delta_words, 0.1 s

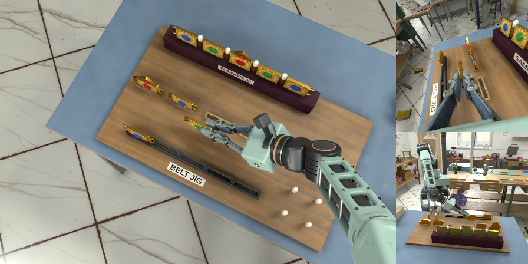R 31 940 255, -75 55 38, 45 0 89, 7. Base. Camera 1039, 0 97 26, 100 0 0

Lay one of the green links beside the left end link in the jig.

R left 39 up 6 near 25 tipaway 0 close 7 B500500500
